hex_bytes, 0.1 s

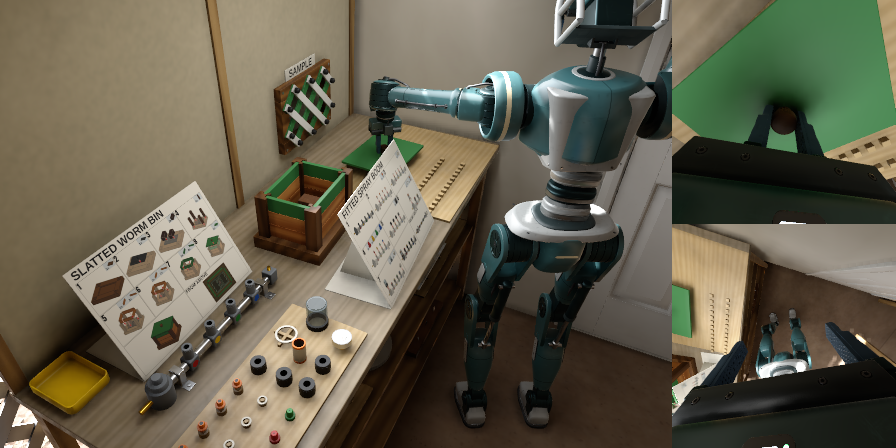R 745 504 1642, 0 100 0, 100 0 -1, 110. L 167 917 1706, 0 100 -1, 97 0 22, 31. Base. Camera 1835, -1 59 80, 100 1 0

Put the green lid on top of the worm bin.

80080080080080080000076B76C765800800800FF8800800800
